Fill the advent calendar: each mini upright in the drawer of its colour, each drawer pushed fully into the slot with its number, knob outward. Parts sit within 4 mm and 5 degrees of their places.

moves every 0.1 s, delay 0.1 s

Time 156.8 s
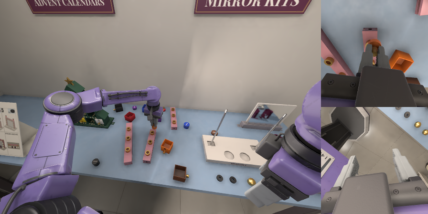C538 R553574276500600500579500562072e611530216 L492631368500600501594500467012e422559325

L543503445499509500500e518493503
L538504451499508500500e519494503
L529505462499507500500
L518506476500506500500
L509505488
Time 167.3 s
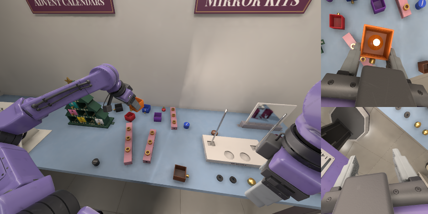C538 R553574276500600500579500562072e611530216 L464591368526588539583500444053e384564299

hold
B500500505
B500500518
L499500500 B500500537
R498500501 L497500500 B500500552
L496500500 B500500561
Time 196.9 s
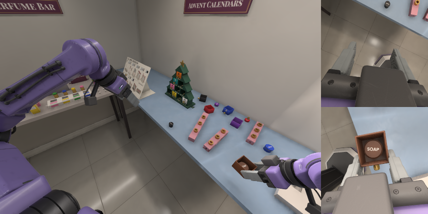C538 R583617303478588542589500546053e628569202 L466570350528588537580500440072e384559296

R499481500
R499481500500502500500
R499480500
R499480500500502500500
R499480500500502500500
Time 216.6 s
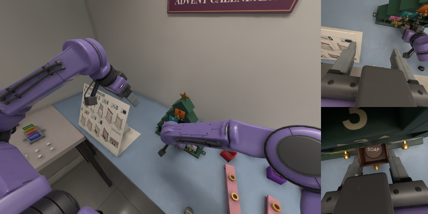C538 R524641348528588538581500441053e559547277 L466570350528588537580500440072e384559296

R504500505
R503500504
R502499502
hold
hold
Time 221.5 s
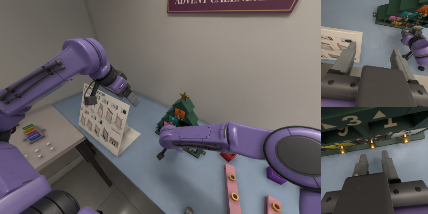C538 R522643345528588538581500441030e559547278 L466569350528588537580500440072e384559296

R495500491499500500500
R500496485498500501500
R510491481497500502500
R526485476496500503500e533480487
R540480471496500503500e546476480
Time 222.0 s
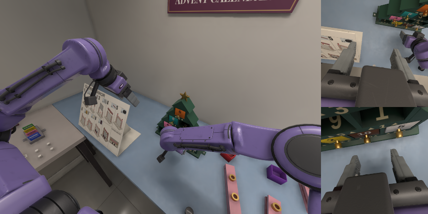C538 R524641339526590536581500441064e563543275 L466569350528588537580500440072e384559296

R551478467495501503500e554474473
R557478465495501503500e557476466
R560480465495500503500e558480461
R562483465496500503500e559486457
R564488466496500503500e558492454
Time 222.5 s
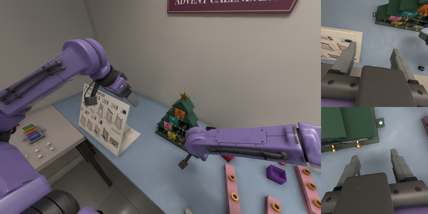C538 R547632325522593531581500441064e586534262 L466570350528588537580500440072e384559296

R566492467495500503500e556499452
R566496468495500503500e554506451
R567500469495501503500e551512449
R567503471495501502500e547517448
R567506471495500502500e543522447
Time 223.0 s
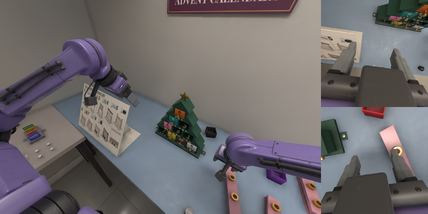C538 R574630312517595525581501441064e609536241 L466570350528588537580500440072e384559296

R568508472495500502500e538526446
R568509472495500503500e533529446
R568510472495500503500e528531447
R568510472495500503500e523533449
R568511471495500502500e519537451
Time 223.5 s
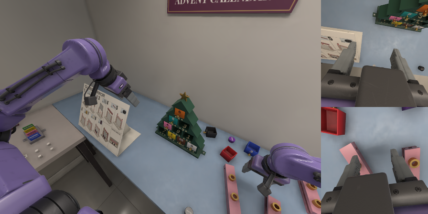C538 R601634301513597519581501441064e623548218 L466569350528588537580500440072e384559296

R568510471496501502500
R568509471496501502500
R568508470496500501500
R568506469496500501500e503541463
R567505469496500501500e502548468
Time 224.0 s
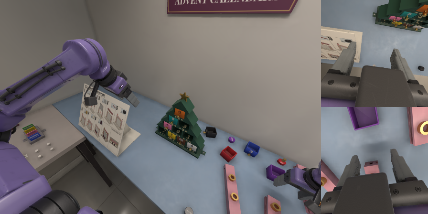C538 R629637289510598514581501441064e627565200 L466570350528588537580500440072e384559296

R567504468496500502500
R568503466496500502500
R568502465495501502500
R565501466494501503500
R557500469493500504500
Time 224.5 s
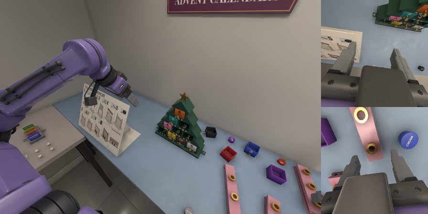C538 R656638277506599509581501441064e627577192 L466570350528588538580500440072e383559296

R547501474492500504500
R531502482493500504500
R517504490494500503500
hold
R502501498
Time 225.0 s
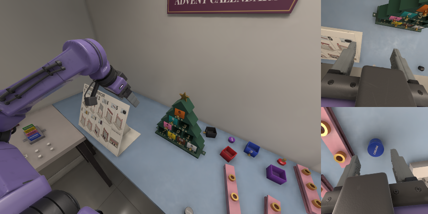C538 R669639269500600500581500441064e628570197 L466570350528588538580500440072e383559296

hold
hold
R500500500
hold
R500503500
R500508500
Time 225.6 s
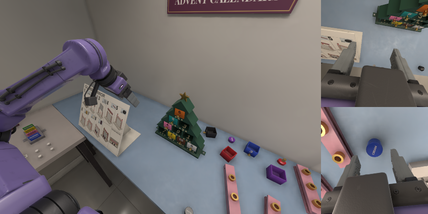C538 R669639269500600500581500441064e628570198 L466570350528588538580500440072e384559296

R501515500
R501523500
R501525500e501503505
R500521500
R500514500
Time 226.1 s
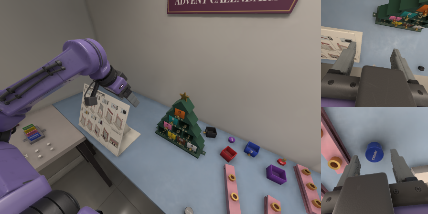C538 R669646269500600500581500441064e628571200 L466570350528588537580500440072e384559296

hold
hold
hold
hold
R500500500500500500471
hold
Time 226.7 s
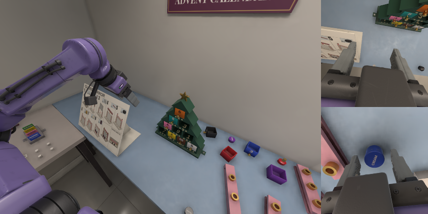C538 R669649269500600500581500441064e628571200 L466569350528588538580500440072e384559296

hold
hold
R500496500
R500490500
R497479505
R492468512500501500500
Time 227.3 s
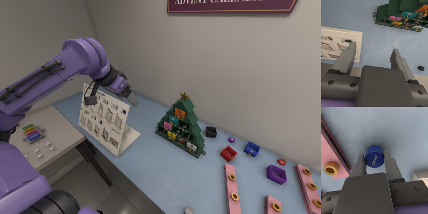C538 R669647269500600500581500441039e628570199 L466569350528588537580500440072e384559296

R484461525500502500500
R476461538500502500500
R469466549500503500500
R465474556500503500500e496469545
R464482559500503500500e493473549
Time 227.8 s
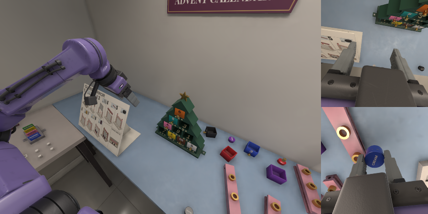C538 R661632283500600500579500439039e627560210 L466569350528588538580500440072e384559296

R463489561500503500500e491479554
R462495562501503500500
R462500563501503500500
R462503563
R463505564501502500500
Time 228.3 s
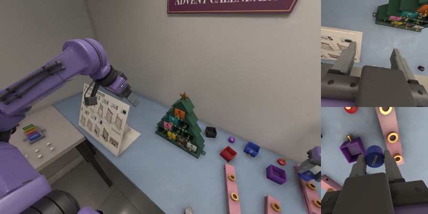C538 R646629308500600499576499435039e622553233 L466570350528588538580500440072e384559296

R465507564501502500500
R466508564501503500500e472514559
R468508561e470519556
R471508555501502500500e470523550
R478507543501502500500
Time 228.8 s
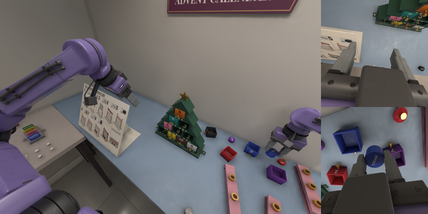C538 R631632334500600499574499433039e610557257 L466569350528588538580500440072e384559296

R486508528501502500500
R493506515
hold
hold
hold
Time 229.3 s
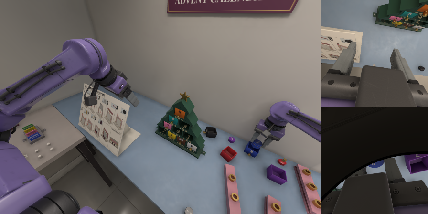C538 R626634343500600500573500431039e605562264 L466569350528588538580500440072e384559296

hold
R500505499500499500500
R501510499
R501517499500498500500
R501521500
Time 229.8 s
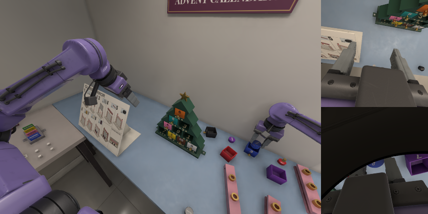C538 R626637343500600500573500432039e605563264 L466569350528588537580500440072e384559296

R500519500
R500515500
hold
R500503500
hold
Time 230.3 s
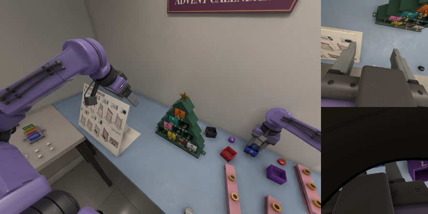C538 R627643343500600500574500433039e605566265 L466569350528588537580500440072e384559296

hold
R499500500500500500533
hold
hold
hold
hold
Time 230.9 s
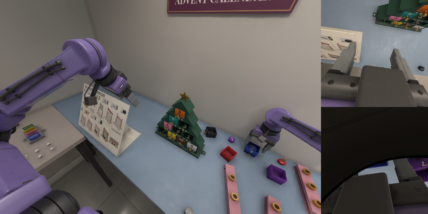C538 R626643343500600500574500433072e605566265 L466569350528588537580500440072e384559296

hold
R500501500501500499500
R500501499503501497500
R498503497507501493500
R497504495512501489500
R495505493515501486500
R493505493517501484500e507467477
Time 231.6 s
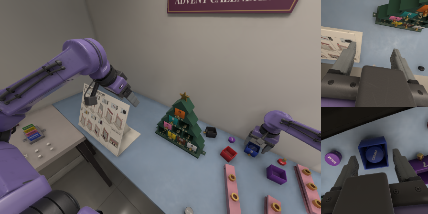C538 R626644343509599509573499432072e608558259 L466570350528588537580500440072e384559296

R493505494517501484500e500469484
R494505495516500486500
R496504497513500488500
R498504499510500491500
R499506500
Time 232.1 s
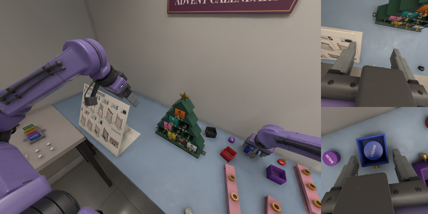C538 R624646341529591530572499431072e606547256 L466570350528588537580500440072e384559296

R500509500503500498500
R500508500
hold
hold
hold
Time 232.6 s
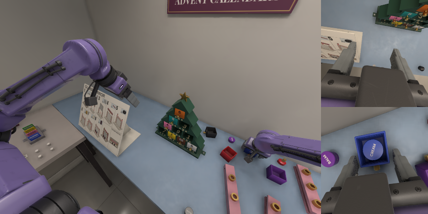C538 R624649340532589533572500431072e604547257 L466570350528588537580500440072e383559296

hold
R500500500500500500479
hold
hold
hold
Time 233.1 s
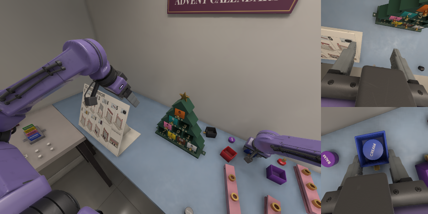C538 R624649341532589534572500431053e604547257 L466570350528588537580500440072e384559296

R500497500
R500492500
R499485499
R498479498
R493476494500499499500
R487475490
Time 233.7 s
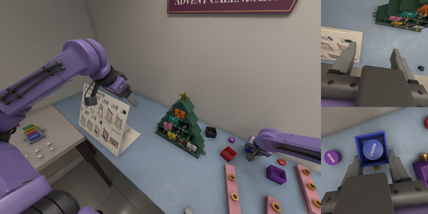C538 R623643340532588534572500431053e604543255 L466570350528588537580500440072e384559296

R479477484500499500500e495478484
R471478479e493475482
R462481473500499500500e489472482
R454482469e483469483
R449485467500499500500
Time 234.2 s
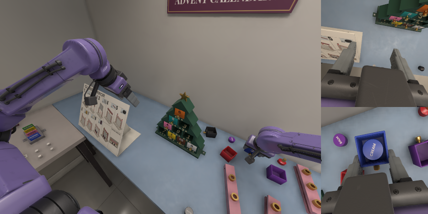C538 R610634331532588535573500432053e600532248 L466570350528588537580500440072e384559296

R446487466500499500500
R444490466
R442492468499498500500e471476491
R441493471e471480494
R441494474499498500500e470483497
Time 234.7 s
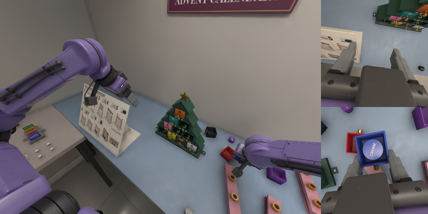C538 R587629318531588535575500433053e588520243 L466570350528588537580500440072e384559296

R442495479e468485500
R444496485500498500500e468488503
R446496492500498501500e470492506
R448496497e472495509
R449495504500498501500e473498511
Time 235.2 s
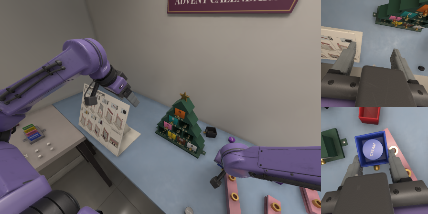C538 R564627312531588536576500435053e575516244 L466570350528588538580500440072e384559296

R450494510500498500500e474501514
R450493516500498500500e475504516
R450491521500498500500e477507518
R451489525500498501500
R453486528500498501500
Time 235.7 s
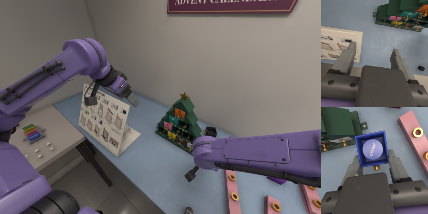C538 R544624318530588536578499437053e565517251 L466570350528588537580500440072e384559296

R456483530500498501500
R458480530500498500500e482511516
R459477531500498500500e484511516
R460475531500498500500e484512515
R465475530e484511514
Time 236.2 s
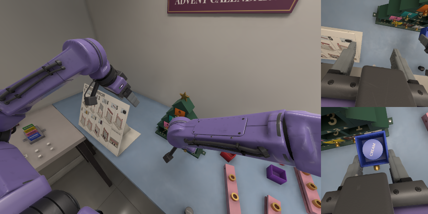C538 R526616331529588537579499439053e557522258 L466569350528588538580500440072e384559296

R472477528501498500500e486511512
R482482522
R492489516
R499495510
hold
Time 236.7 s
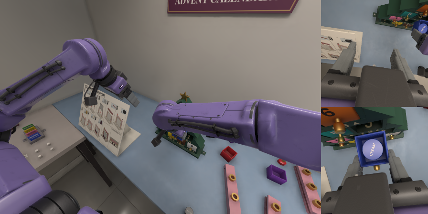C538 R518609340529588537580499440053e553525262 L466570350528588537580500440072e384559296

hold
hold
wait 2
R501500501499499501500
R503500503498499502500
R504499505498500502500
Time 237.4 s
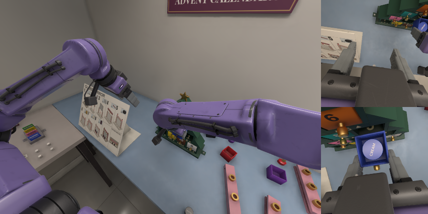C538 R519609341528588537581500441053e554526262 L466570350528588537580500440072e384559296

R504500505
R504500506
R504499506
R504499506
R505500505
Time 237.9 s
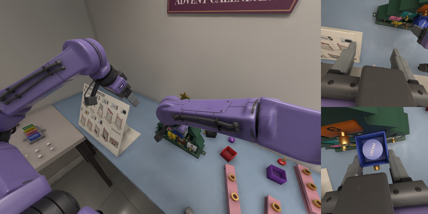C538 R520609343527589536581500441053e555527264 L466570350528588537580500440072e384559296

R505500505
R505500506
R504500506
R504500506
R504500505
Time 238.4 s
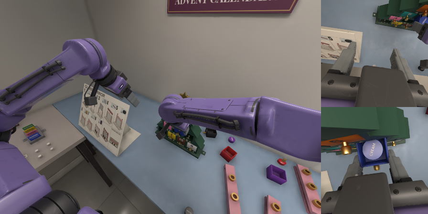C538 R522609346527589536580500441053e555528265 L466570350528588537580500440072e384559296

R505499505
R505499506
R505499506
R505500506
hold
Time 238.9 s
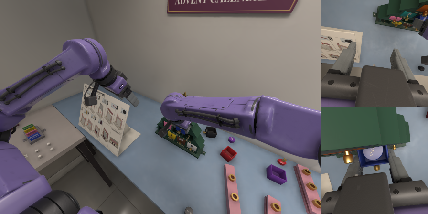C538 R524609348527589536580500441053e556529266 L466570350528588537580500440072e384559296

hold
hold
hold
R500499500500500500511
hold
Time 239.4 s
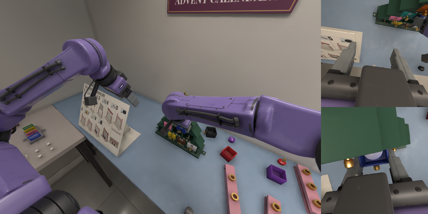C538 R525609349527589536580500441064e556529266 L466570350528588537580500440072e384559296

hold
hold
R500501499
R498502497
R495503493e500499499
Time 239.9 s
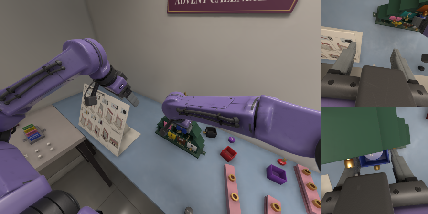C538 R525609349527589536580500441064e556529266 L466570350528588537580500440072e384559296

R491504487501500499500e497496496
R489506484502500499500
R489506485
R491504488
R495502493
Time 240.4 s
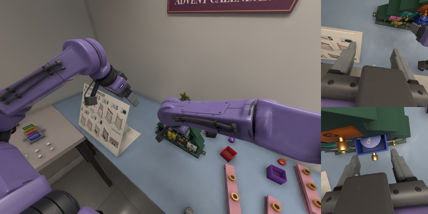C538 R521611343527588538580500441064e554527264 L466569350528588537580500440072e384559296

hold
hold
hold
hold
R500500500500500499466
hold
